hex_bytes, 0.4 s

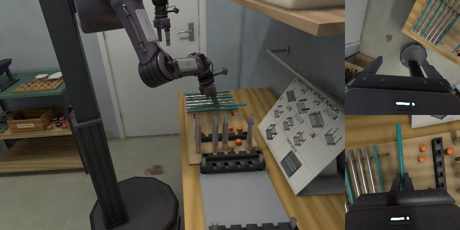R 164 532 1000, 34 94 -2, -7 0 -100, 11. L -70 300 1338, 0 100 0, 39 0 -92, 110. Base. Camera 634, -4 49 87, 100 8 0

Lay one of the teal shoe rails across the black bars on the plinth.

9D0BE05C26ED807ADBEF18008047FF800800800000800800800
